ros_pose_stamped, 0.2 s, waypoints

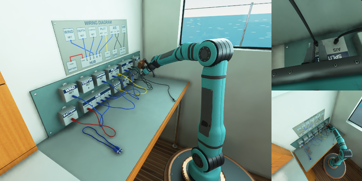R 711 -377 68, 71 0 -70, 0 100 0, 10. Camera 107 696 531, 47 -76 -44, -86 -51 -4
pose: {position: {x: 0.7111, y: -0.3773, z: 0.0682}, orientation: {x: -0.001, y: 0.923, z: 0.000, w: 0.385}}
gripper: {position: 0.0103}

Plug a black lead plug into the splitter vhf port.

pose: {position: {x: 0.7191, y: -0.3772, z: 0.0685}, orientation: {x: -0.001, y: 0.923, z: 0.000, w: 0.385}}
gripper: {position: 0.0000}
